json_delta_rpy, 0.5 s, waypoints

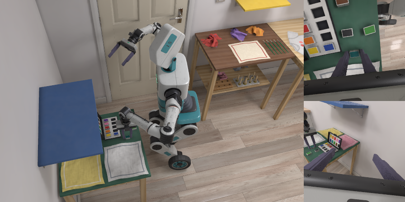R 434 -134 1081, 63 68 -38, 73 -68 0, 128. L 364 356 820, 0 0 -100, -99 -14 0, 37. Base. Camera 263 1407 2419, -4 -65 -76, -100 5 1

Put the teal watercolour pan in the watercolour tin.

{"right": {"position": {"x": 0.0, "y": 0.1, "z": 0.0}}, "left": {"position": {"x": -0.1, "y": 0.1, "z": 0.1}, "grip": 0.27}}
